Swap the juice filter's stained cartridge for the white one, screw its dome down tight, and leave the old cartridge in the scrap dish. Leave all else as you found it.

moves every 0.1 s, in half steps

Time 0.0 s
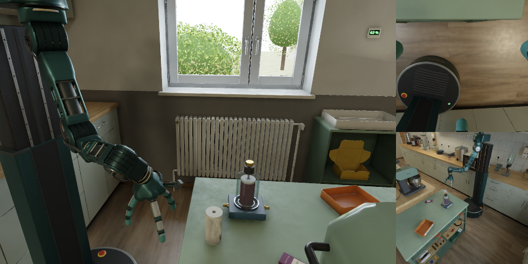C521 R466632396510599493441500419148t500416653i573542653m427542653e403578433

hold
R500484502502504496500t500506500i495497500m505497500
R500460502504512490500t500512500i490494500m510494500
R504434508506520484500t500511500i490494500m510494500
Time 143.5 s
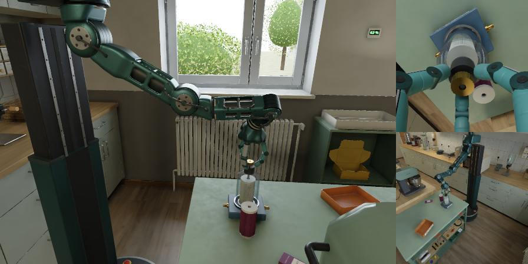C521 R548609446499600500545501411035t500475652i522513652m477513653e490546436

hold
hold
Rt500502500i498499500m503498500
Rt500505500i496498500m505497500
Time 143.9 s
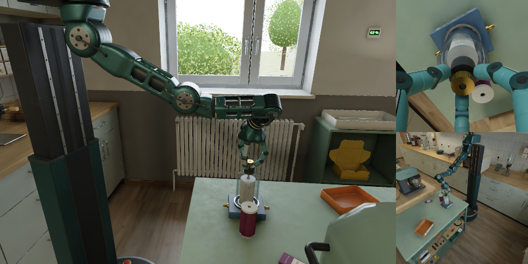C521 R548608446499600500546500411032t500476652i521512652m479512653e491545436

hold
Rt500504500i496498500m504498500
Rt500504499i495497498m506497498
Rt500511495i485492493m516491492
Rt500518490i477487485m524486484
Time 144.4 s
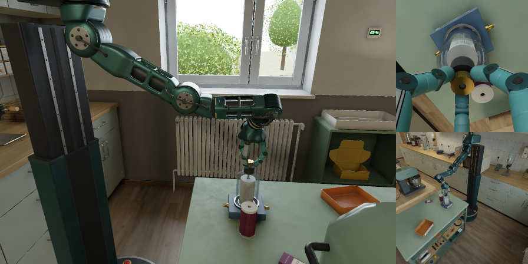C521 R548608446499600500545500411023t500481652i518510652m483510652e491545436

Ri477487486
R500500500500508500500t500519490i475486484m525486483
R502500498500550498500
R502500498500596498500
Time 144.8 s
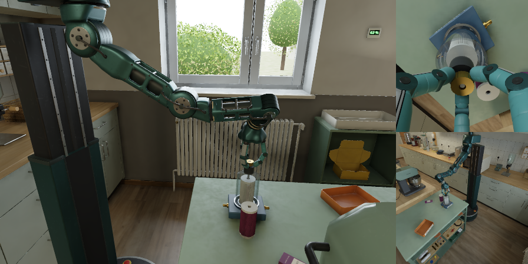C521 R548608446500600499525499403022t500481651i517510652m483510652e488549436

R500500498500622500500
R500502498502628500500
R498502498502628498500
R498500500500628498500
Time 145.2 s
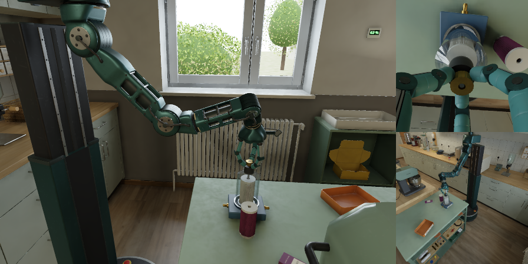C521 R548608446499600500450499414023t500481652i517510652m483510652e475564437

R498502500500628500500
R498500500500620498500
R498500500500578498500
R498500500500532498500
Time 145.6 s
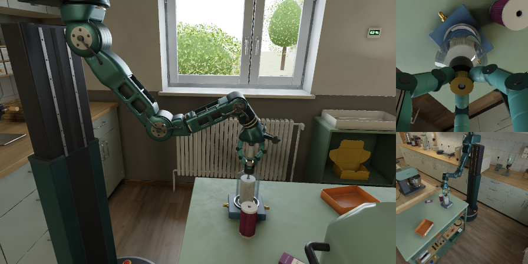C521 R548608446499600501403500475022t500481652i517510652m483510652e468570442

hold
R500500500
Rt500515493i482490490m520488489
Rt500505498i494496497m507496497
R500500500500496500500t500499500i501500500m499500500
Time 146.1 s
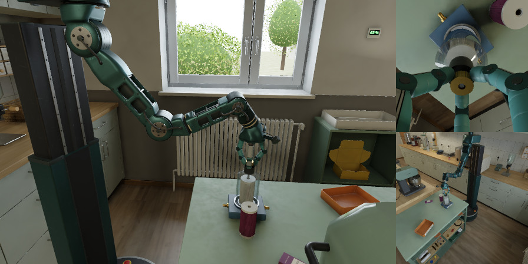C521 R548608446500600501403500475023t500480652i517510652m483510652e468570442

R498500500500492500500t500499500i501501500m499501500
R498502500500482500500t500498500i502501500m498501500
R498502500498444500500t500498500i502501500m498501500
R498502500500404500500m498501500
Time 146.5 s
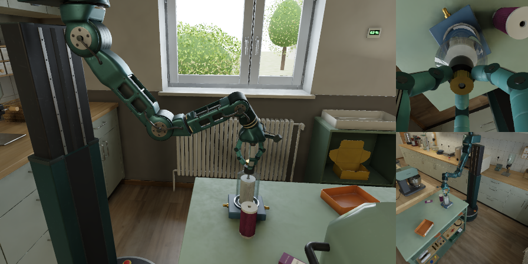C521 R548609446499600500414499449029t500477652i520511652m481511652e469570441

R500500498500384500500t500499500
R502500498502380500500
R504500498502378500500
R502500500502378500500
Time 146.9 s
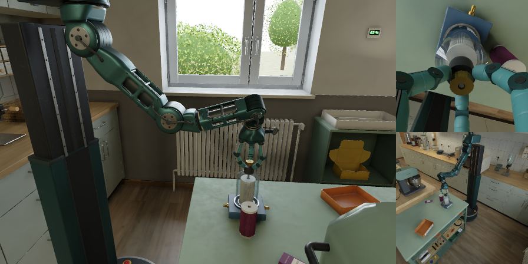C521 R548609446499600500482500402030t500477652i520512652m480512652e478561436

R502500500500380500500
R500498502500388500500t500499499
R498498502502426502500
Rm499500500
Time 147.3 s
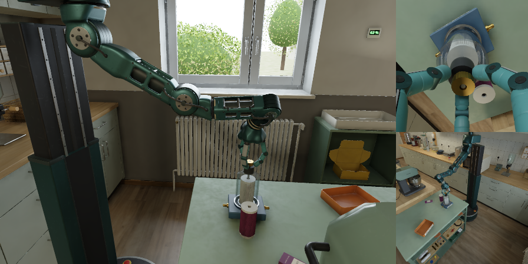C521 R548609446500600500543500410031t500476651i520512652m480512652e490547436

R500500498500496500500t500500501i501500500
Rt500500501
hold
Rt500501500i498499500m502499500
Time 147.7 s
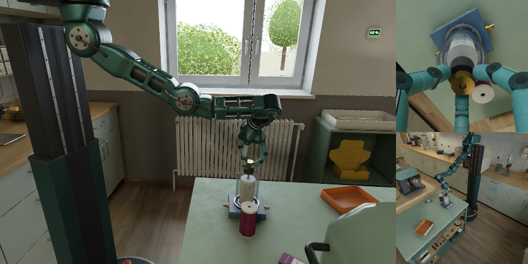C521 R548609446500600500545500411032t500476652i521512652m479512652e490546436

Rt500504500i496498500m504498500
hold
Rt500504500i497498500m503498500
Rt500503498i494497497m506496497
Rt500505498i491495496m509495496
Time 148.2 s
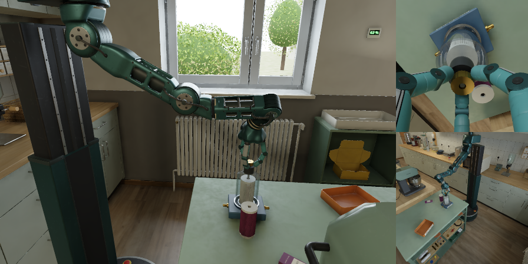C521 R548608446500600500545500411025t500480652i519511653m482510652e490546436

R500502500500508500500t500507497i489494495m510494495
R500502500500550500500t500508497i489493495m511494495
R500502500498596500500t500508497i488493495m512493495
R498502500500620500500t500509496i488493494m513492494
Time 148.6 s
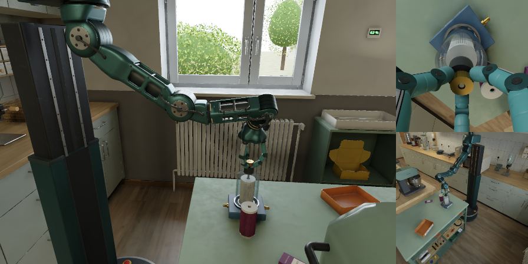C521 R548608446500600500524500403023t500480652i517510652m483510652e485553436

R498502500502626500500t500510496i487492494m514492493
R498502500502628500500t500511495i485491492m515491492
R498502500500628498500
R498502500500628498500t500513494i484490491m517490490
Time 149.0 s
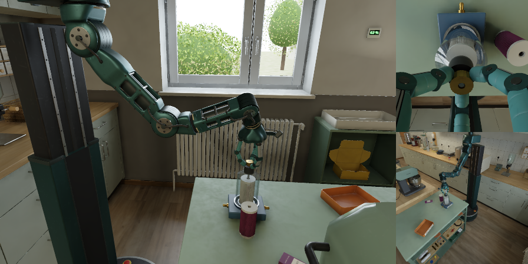C521 R548608446499600500432499427022t500480652i517510652m484510652e473567438

R500502500500620498500t500514494i483490490m517490490
R500502500500578498500t500515493i482489489m518489489
R500502500500532498500i481488489m519488489
Rt500516492i480488488m520488487
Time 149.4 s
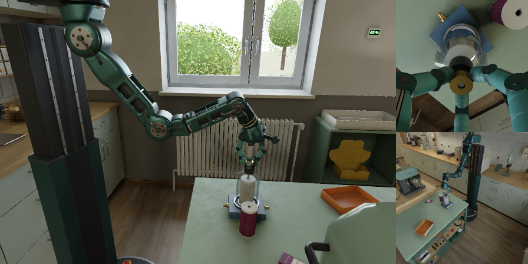C521 R548608446500600501403500474022t500480652i517510652m483510652e468571442

Rt500517491i479487487m522487486
Rt500513494i484490491m517490490
Rt500505498i494496497m506496497
R500502500500498500500t500499500i501500500m499500500
R500502500500492500500t500499500i501501500m499501500
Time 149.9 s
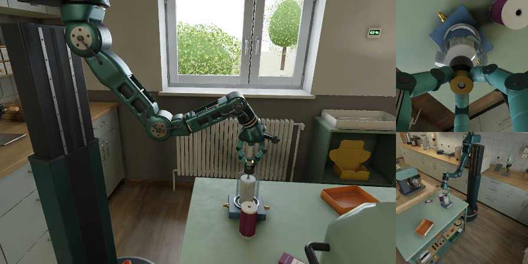C521 R548608446500600501403500474024t500479652i518510652m483510652e468571442

R500502500500480500500t500498500i502501500m498501500
R498502500500444500500t500498500i502501500m498501500
R500502500500406500500t500497500i503501500m497502500
R500502498500384500500m498501500
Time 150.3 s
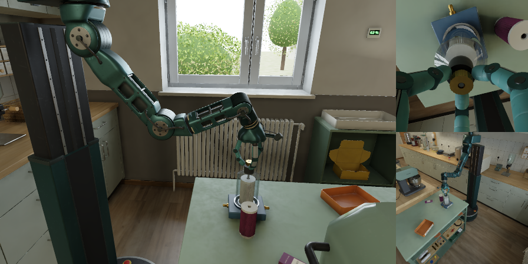C521 R547609446499600500419499441029t500477652i520511652m481511652e470569439

R502500498500378500500t500498500
R502500500502378500500
R502500500502380500500
R502498500502380500500
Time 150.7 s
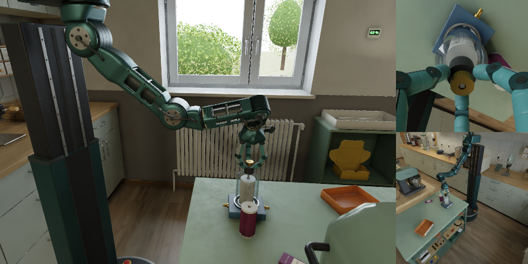C521 R548609446500600500503500400032t500474652i521512652m480512652e481558436

R502498500500386500500t500501500i499500500
R500498502500426500500
Ri501500500m499501500
R498500500500496502500
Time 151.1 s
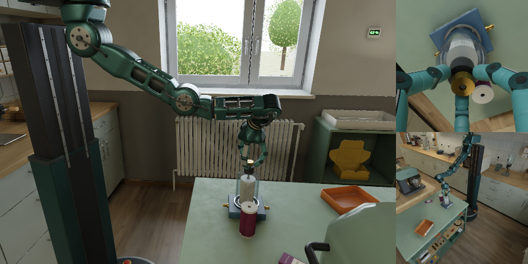C521 R548609446500600500545500411032t500475652i521512652m479512652e490546436

hold
hold
Rt500502500i498499500m502499500
R502500500t500504500i496498500m504498500
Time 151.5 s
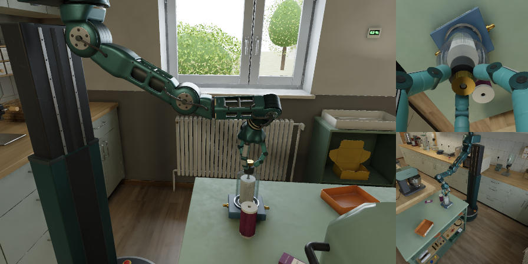C521 R548609446499600500545500411032t500476652i522512652m479512652e491546436

Rm504498500
Rt500504500i501500500m504498500
Rt500504498i493496497m507496497
hold
